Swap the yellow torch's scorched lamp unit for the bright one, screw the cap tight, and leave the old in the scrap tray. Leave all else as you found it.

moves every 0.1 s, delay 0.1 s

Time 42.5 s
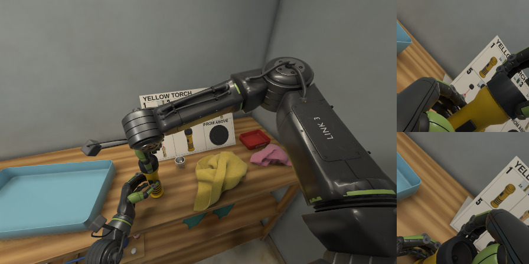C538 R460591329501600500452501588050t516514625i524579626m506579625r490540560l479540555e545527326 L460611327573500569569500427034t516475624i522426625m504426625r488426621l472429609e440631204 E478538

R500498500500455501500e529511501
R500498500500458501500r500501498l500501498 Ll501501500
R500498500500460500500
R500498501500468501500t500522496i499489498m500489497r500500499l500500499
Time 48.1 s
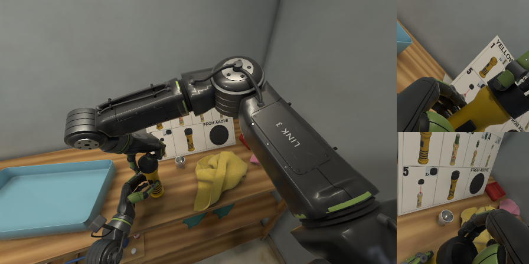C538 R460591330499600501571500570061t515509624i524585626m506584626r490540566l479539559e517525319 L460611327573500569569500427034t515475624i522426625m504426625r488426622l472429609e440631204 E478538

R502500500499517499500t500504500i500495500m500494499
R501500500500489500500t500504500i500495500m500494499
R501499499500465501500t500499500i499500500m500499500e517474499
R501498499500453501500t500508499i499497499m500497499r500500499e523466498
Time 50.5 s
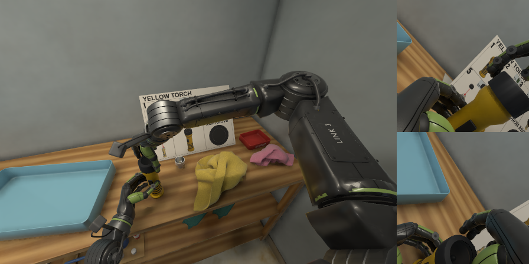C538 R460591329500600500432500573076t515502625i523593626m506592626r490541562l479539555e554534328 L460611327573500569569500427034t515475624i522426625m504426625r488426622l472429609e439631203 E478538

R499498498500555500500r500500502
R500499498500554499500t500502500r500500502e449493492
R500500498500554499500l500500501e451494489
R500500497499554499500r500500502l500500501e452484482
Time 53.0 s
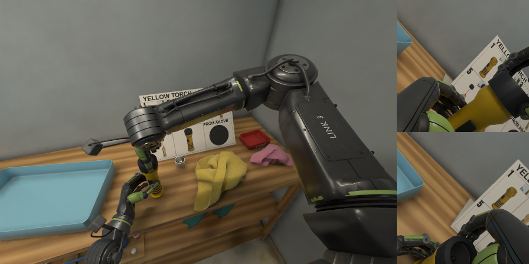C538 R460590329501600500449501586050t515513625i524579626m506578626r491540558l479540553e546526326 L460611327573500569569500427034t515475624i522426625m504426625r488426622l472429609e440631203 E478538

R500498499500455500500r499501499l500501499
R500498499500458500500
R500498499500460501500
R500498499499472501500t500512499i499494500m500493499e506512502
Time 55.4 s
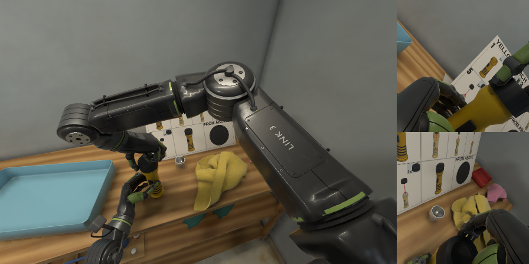C538 R460590329500600500572500569055t515511625i524581626m506580625r490540566l479539560e515525317 L460611327573500569569500427034t515475624i522426625m504426625r488426622l472429609e440631203 E478538

R501498501500448500500t500502500i500499500m500499500
R501498501501448501500t500513499i499496499m500493499r500501499l500500498
R501498500501448501500t501521497i499491498m500489498r500500497 Lr500507498l501500500
R501498499500448500500t501524496i499488498m500489497l501500497
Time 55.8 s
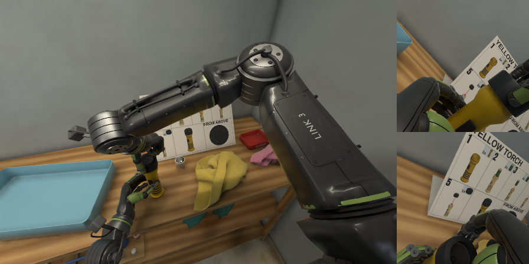C538 R460590330500600500503500600053t516511625i524580626m506580625r490540566l479539559e531520321 L460611327573500569569500427034t515475624i520426625m504426625r488426622l472430609e440631204 E478538

R500498500500449500500t501522496r500500497e547510509
R500499500500449501500t501523496i499486498m500487497r500500497l501501497 Lr500506499l500503500
R501499500500452501500r500500497
R501499500499457500500r500500497l500500498e526513502
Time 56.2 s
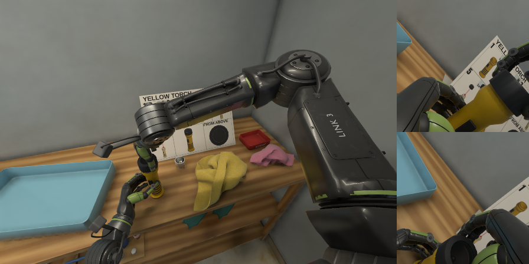C538 R460590329501600500440500580051t515513624i524580625m506579625r490540562l479539557e550524325 L460611327573500569569500427034t515475624i520426625m504426625r488426621l472429609e439631203 E478538

R500499500499463500500r500500497l500500498 Li500522494l500501500
R499497500500478501500
R500496500r500501498l500501498
R500497499499499500500
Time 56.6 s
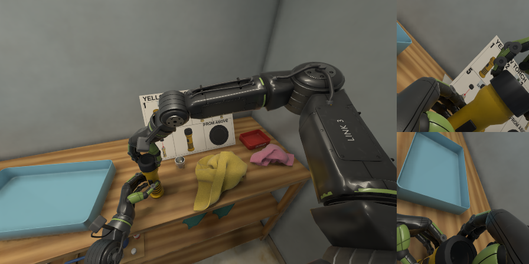C538 R460590329500600501405500531050t515513624i524579625m507578625r490540559l479540553e558529326 L460611327573500569569501427034t515475624i520426625m504426625r488426621l472429609e439631203 E478538

hold
Rt502524496r500501499l500501499
hold
hold
Rr499501499
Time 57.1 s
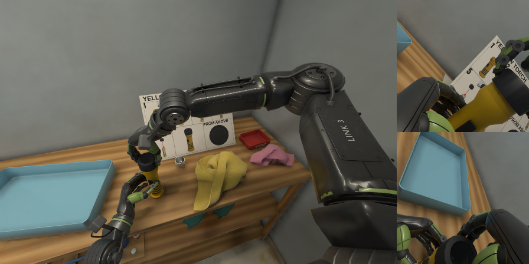C538 R460589329500600500405500530050t515513624i524579625m507578625r490542556l478542551e559529326 L460611327573500569569500427034t515475624i521426625m504426625r488426621l472429609e439631203 E478538

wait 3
R500486499500506500500
R503475499500513500500
R514477500501516500500
R527486503501518500500e521485491
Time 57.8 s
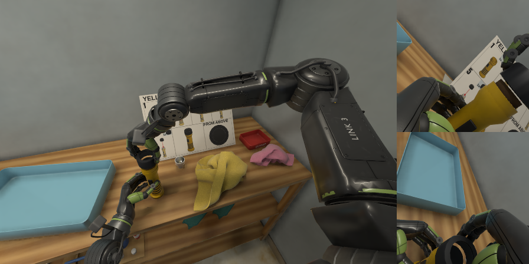C538 R460586329500600500407500536050t515513624i524579625m507578625r490542556l478542551e559526325 L460611327573500569569500427034t516475624i521426625m504426625r488426621l472429609e439631203 E478538

R536493505500519500500e527490490 Lt503461483l499501500
R538499505500519500500e529496491 Lt502469489i500517496m500509498r500505499
R537507505500519500500e526500492 Lt500489497i500506499m500503499r500502500l500501500
R534514505500519500500e521504494 Lt500501500i500499500m500499500r500499500l500499500
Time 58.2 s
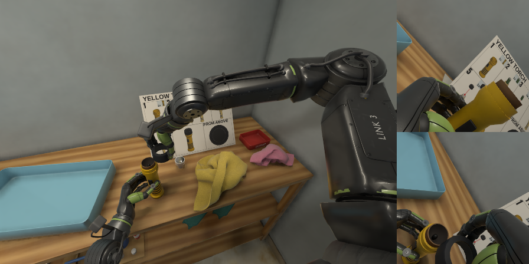C538 R474581331499600500422499562050t515513624i524579625m507578625r490542556l478542551e569522321 L460611327573500569569500427034t515475624i521426625m504426625r488426621l472429609e439631204 E478538

R525525504500519499500 Lt500503500i500497500m500497500r500497500l500497500
R515533502500519499500t503524496r500501499 Lt500504500i500495500m500495500r500495500l500494500
R506537500500519499500 Lt500514500i500488500m500488500r500489500l500489500
R501538500500520500500 Lt500511500i500491500m500493500r500493500l501491500
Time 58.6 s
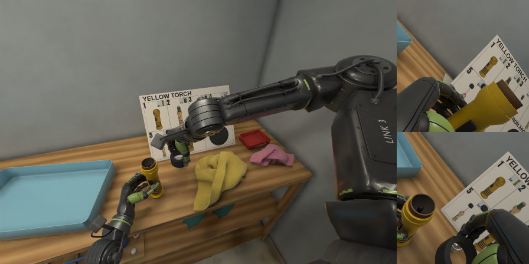C538 R485591333500600500443500582050t515513624i524579625m507578625r490542556l478542551e574525321 L460611327573500569569500427041t515478624i521423625m504423625r487423622l472426609e439631203 E478538

R499539500500519500500 Lt500507500i500498500m500499500r500498500l500493500
R499538499501516500500e474517511 Li500504500l500497500
R500536499501509500500 Lt500499500i500504500l500499500
R500534500500503500500
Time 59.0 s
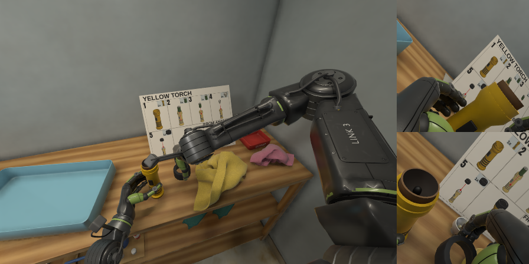C538 R486608333500600500467500594050t516513624i524579625m506578625r490543556l478542551e565533326 L460611327573500569569500427056t515489624i521417625m504418626r488417622l472416609e440631203 E478538

R500533500
R500532499
R500528499e492517503
R500523499t501518497i499490499m499491498e492512502
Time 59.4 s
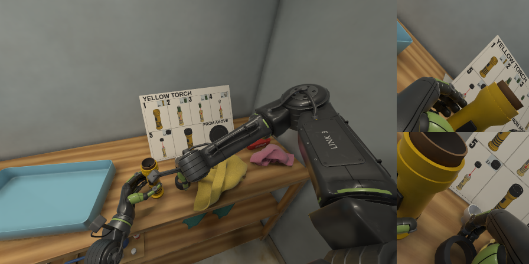C538 R486621333500600500469500595050t516513624i524579625m506578625r490543556l478542551e561542328 L460611327573500569569500427054t515488624i521419625m504418626r488418622l473416609e440631203 E478538

R499513499t500506500i500497500m500497500e495509501
R500505499t500499500i500501500m500501500
Rt500497500i500503500m501503500
Rt500496500i500505500m500505500
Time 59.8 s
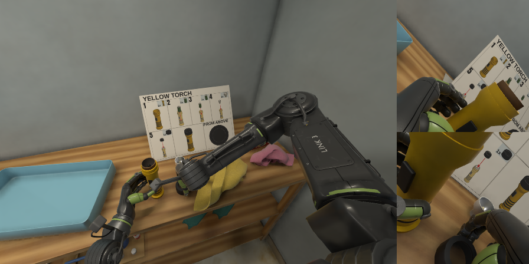C538 R486630333500600500469500595053t516511625i524580625m506578625r490543556l478542551e559546329 L460611327573500569569500427054t515488624i521419625m504418626r488418622l473416609e440631203 E478538

Rt500491500i500510500m500511500r500498504l500499502
Rt499494500i500508500m500509500r500499504l501498505
Rr500498507l500499504
R500497499t499505500i499495500m500495500r500499508l501499506
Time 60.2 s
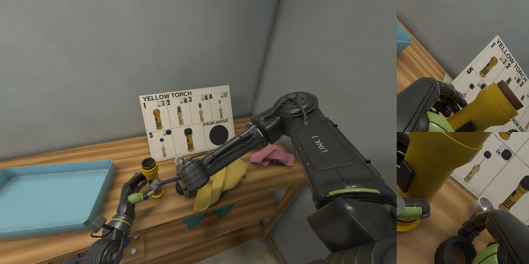C538 R486630333500600500469500595069t516504625i524589625m506588625r490541559l478540553e559546329 L460611327573500569569500427054t515488624i521419625m504418626r488418622l473416609e440631203 E478538

R500485499i499495500m500495500r500499506
R500472499i500495500m500495500
R500464499t500504500i500495500m500496500e507476496
R500459498e508474495
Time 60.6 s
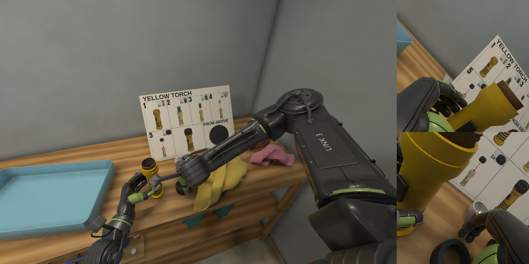C538 R486626333500600500469500595062t515508625i523585625m506585625r490540566l479539559e561543328 L460611327573500569569500427054t515488624i521419625m504418626r488418622l473416609e440631203 E478538

R500452498t500503500e510472493
R500448498t500502500m500498500e509468490
R499446497t500510499i500495499m500495499r500500498l500500499
R495446497t500503500i500498500m500498500r500500499l500499500
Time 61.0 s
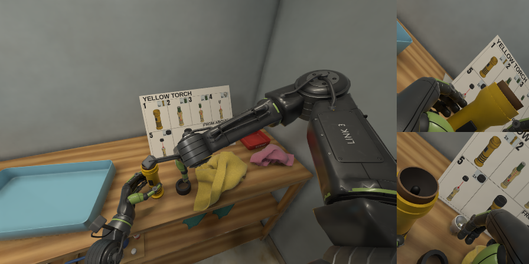C538 R486608333500600500469500595055t515511625i524581625m506581625r490540566l479539559e564531325 L460611327573500569569500427054t515488624i521419625m504418626r488418622l473416609e439631203 E478538

R482452496t500499500i500501500m500501500r500500501
R468462494t500496500r500500501l500500501
R456477492e456483499
R451490492e450489499
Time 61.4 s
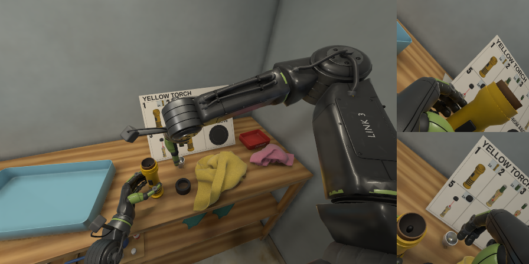C538 R480586332500600500469500595050t515514625i524579625m506580625r490540566l479539559e560520323 L460611327573500569569500427054t515488624i521419625m504418626r488418622l473416609e439631204 E478538

R457497492e457496499
R470500494e470500499
R486500497
hold
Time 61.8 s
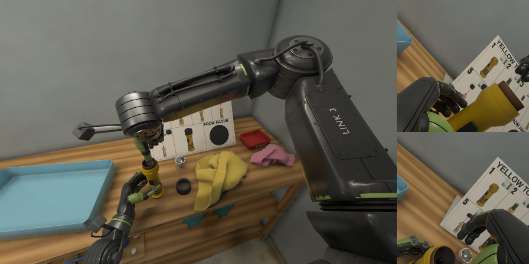C538 R461582329500600500469500595053t515513624i524581625m506581625r490540566l478539560e543517322 L460611327573500569569500427054t515488624i521419625m504418626r488418622l473416609e440631203 E478538

hold
R501499499
R500500499
R501507499
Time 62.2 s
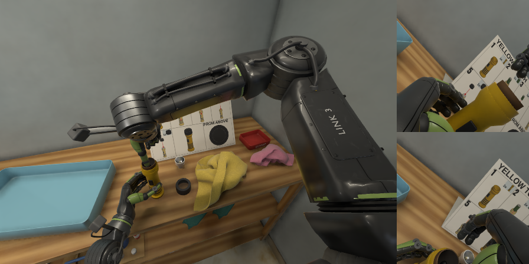C538 R460582329500600500469500595053t515513624i524581625m506581625r490540566l478539560e541518322 L460611327573500569569500427054t515488624i521419625m504418626r488418622l473416609e440631203 E478538

R503515499t500502500
R503517499t500506500i500497500m500498500r500500499l501500499
R501513499t500501500i500499500m500500501r500501500l501500500
R500507499m500499500r500500501
